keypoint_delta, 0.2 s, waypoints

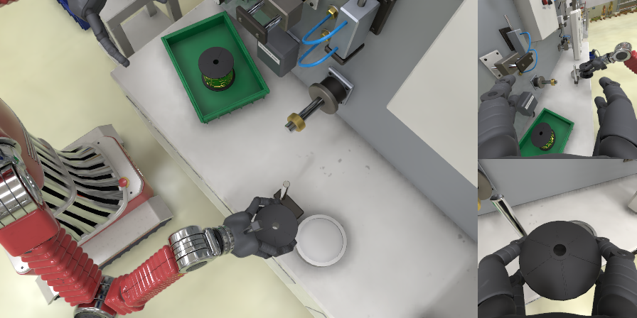R 54 925 132, 76 58 28, 34 1 -94, 80, tips 19 -48 146, 18 49 146, -18 35 146, -18 -28 146. L -220 667 484, 84 27 -46, -53 26 -81, 126, tips 18 74 147, 18 -74 147, -18 -74 147, -18 74 147. Camera 1057, -4 95 30, 100 4 0

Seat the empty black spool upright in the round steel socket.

R548498500524500464493498485t500513500i500480499m500479495r500520494 L500500500
